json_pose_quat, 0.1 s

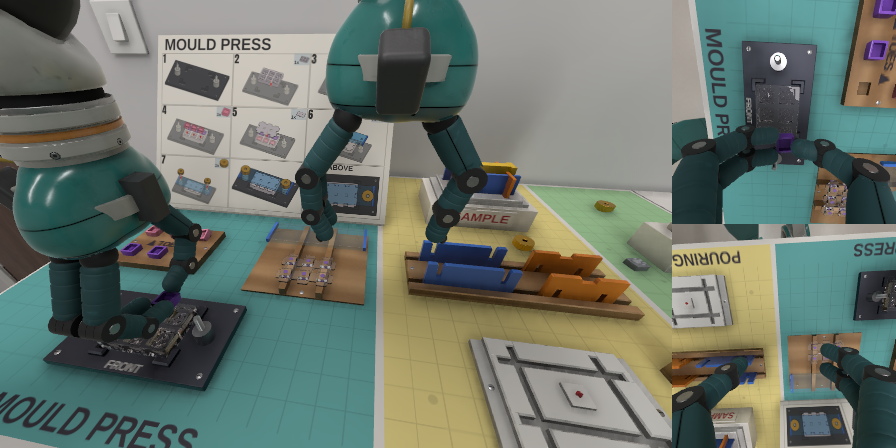R 366 -92 118, 0 0 -100, 34 94 0, 79, tips 0 -49 145, 12 47 147, -12 47 147. L 380 111 44, 1 1 -100, 94 -35 0, 11, tips 0 15 129, 12 -13 131, -12 -13 130. Base. Head -12 34. Camera 195 -18 241, 81 -17 -57, -20 -98 0
{"right": {"position": [0.366, -0.092, 0.118], "rotation": [0.000, 0.172, 0.985, 0.000], "gripper": 0.079, "thumb": [0.000, -0.049, 0.145], "index": [0.012, 0.047, 0.147], "middle": [-0.012, 0.047, 0.147]}, "left": {"position": [0.380, 0.111, 0.044], "rotation": [0.002, -0.820, -0.572, -0.005], "gripper": 0.011, "thumb": [0.000, 0.015, 0.129], "index": [0.012, -0.013, 0.131], "middle": [-0.012, -0.013, 0.130]}, "base": [0.000, 0.000, 0.000], "head": [-0.202, 0.601]}

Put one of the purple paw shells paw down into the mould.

{"right": {"index": [0.012, 0.048, 0.147], "middle": [-0.012, 0.048, 0.147]}, "left": {"position": [0.381, 0.111, 0.036], "rotation": [0.003, -0.820, -0.572, -0.003], "gripper": 0.000, "thumb": [0.000, 0.012, 0.128], "index": [0.012, -0.010, 0.130], "middle": [-0.012, -0.010, 0.129]}}
